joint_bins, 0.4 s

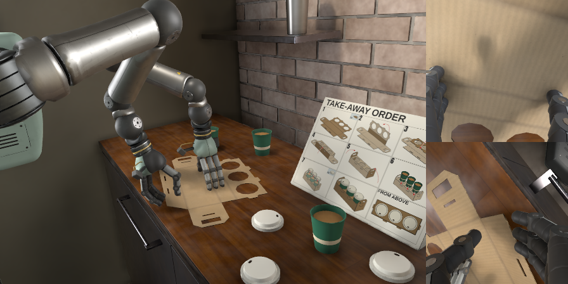R joints 107 -5 -129 117 -67 -8 71, 412 -73 954, 26 -26 -93, -67 64 -37, 40, tips 0 -30 145, 23 27 146, 0 28 146, -23 30 146. L joints 90 -1 -121 59 -62 15 52, 606 11 916, 1 -1 -100, 21 98 -1, 126, tips 0 76 145, 23 -74 147, 0 -74 147, -23 -74 147. Torso joints 843. Base. Camera 47 -909 1452, 51 78 -36, 82 -57 -8

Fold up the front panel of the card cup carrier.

131 130 129 129 128 130 126 80 128 128 128 128 128 128 128 128 128 128 127 127 127 128 127 126 129 128 127 237 128 128 128 128 129 127 128 128 128 128 128 128 128 128 128 128
